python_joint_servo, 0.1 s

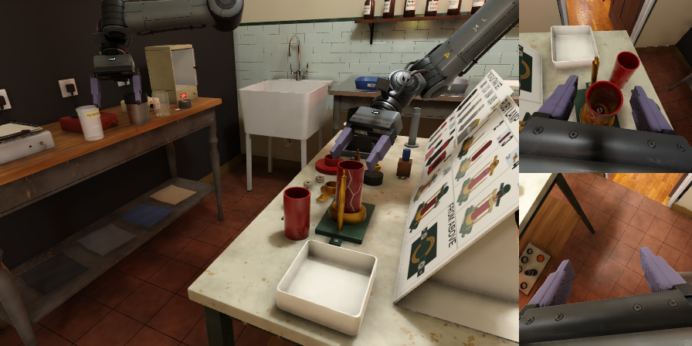R joints 29 -2 57 77 66 -101 22, 455 -474 251, 44 36 -82, 64 -77 0, 94. L joints 34 39 -116 90 50 -31 -120, 400 146 158, 78 -28 -55, -34 -94 0, 76. Torso joints 772. Base. Camera 1062 279 415, -80 -44 -40, -46 89 -4
right.servo_j([0.509, -0.027, 0.995, 1.344, 1.154, -1.757, 0.376])
right.gripper.move(0.094)
left.servo_j([0.599, 0.684, -2.033, 1.575, 0.869, -0.546, -2.094])
left.gripper.move(0.076)
torso.move(0.772)
base.move(0.000, 0.000, 0.000)

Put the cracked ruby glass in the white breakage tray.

right.servo_j([0.510, -0.028, 0.995, 1.343, 1.154, -1.757, 0.377])
left.servo_j([0.574, 0.644, -2.022, 1.489, 0.852, -0.520, -2.057])
